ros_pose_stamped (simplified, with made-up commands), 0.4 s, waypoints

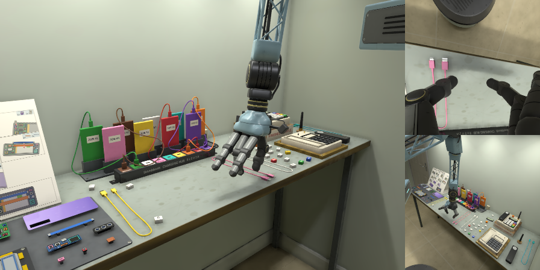R 421 374 875, -11 12 -99, -67 72 16, 63, tips 0 -45 172, 30 125 156, 0 41 173, -30 126 156. Base. Camera -398 589 1231, 95 -9 -29, -9 -100 0
pose: {position: {x: 0.4207, y: 0.3745, z: 0.8748}, orientation: {x: 0.366, y: -0.927, z: -0.077, w: 0.029}}
gripper: {position: 0.0629}
thumb: {thumb_x: 0.0000, thumb_y: -0.0448, thumb_z: 0.1717}
index: {index_x: 0.0303, index_y: 0.1254, index_z: 0.1563}
middle: {middle_x: 0.0000, middle_y: 0.0415, middle_z: 0.1729}
ring: {ring_x: -0.0303, ring_y: 0.1255, ring_z: 0.1562}
base: {forward: 0.0000, left: 0.0000, turn_left: 0.000}

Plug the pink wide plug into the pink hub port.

pose: {position: {x: 0.4443, y: 0.3154, z: 0.8737}, orientation: {x: 0.338, y: -0.941, z: -0.025, w: 0.007}}
gripper: {position: 0.0357}
thumb: {thumb_x: 0.0000, thumb_y: -0.0329, thumb_z: 0.1576}
index: {index_x: 0.0303, index_y: 0.1256, index_z: 0.1561}
middle: {middle_x: 0.0000, middle_y: 0.0254, middle_z: 0.1602}
ring: {ring_x: -0.0303, ring_y: 0.1246, ring_z: 0.1572}
